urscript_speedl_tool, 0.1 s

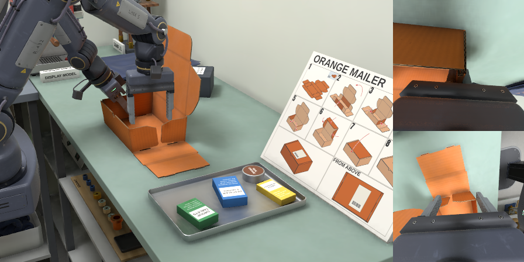R -118 512 1223, -2 100 0, -94 -2 -33, 86. L -211 592 1475, 48 84 26, -47 0 89, 9. Base. Camera 625, 0 41 91, 100 0 0

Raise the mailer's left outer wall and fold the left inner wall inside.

speedl(in_tool([0.098, -0.051, 0.001, 0.00, -0.02, 1.09]), a=5) # right
rq_move(149) # right
speedl(in_tool([0.000, 0.000, 0.000, 0.00, 0.00, 0.00]), a=5) # left
rq_move(245) # left
set_base([0.000, 0.000, 0.00])
